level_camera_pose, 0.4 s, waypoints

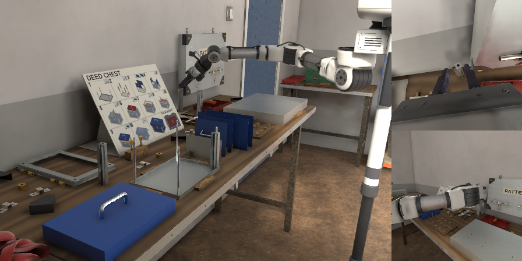R -54 304 1838, -63 71 31, 43 -1 90, 36. Base. Camera 445, 1 28 96, 100 -2 0
R486576710437571531543499590036 B500500500

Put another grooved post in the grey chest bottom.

R482585712436571531543499590036
